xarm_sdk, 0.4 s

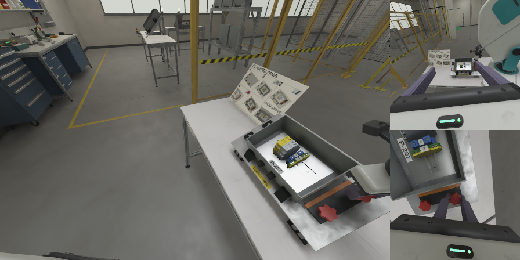R 352 -404 191, 21 -37 -91, 6 -92 39, 34. L 204 224 583, 58 -76 -29, -79 -62 3, 128. Base. Camera 151 13 546, 73 11 -68, 15 -99 0
right.set_servo_cartesian([352.5, -404.2, 190.6, 156.8, -9.7, 7.8])
right.set_gripper_position(223)
left.set_servo_cartesian([204.3, 223.6, 582.6, 173.7, -73.0, -45.8])
left.set_gripper_position(850)
base.move(0.0, 0.0, 0.0)

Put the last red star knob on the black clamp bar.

right.set_servo_cartesian([354.6, -404.9, 187.6, 171.8, -23.8, -40.8])
right.set_gripper_position(157)
left.set_servo_cartesian([205.8, 222.7, 583.1, 173.6, -73.0, -45.7])
base.move(-0.3, 0.0, 0.0)
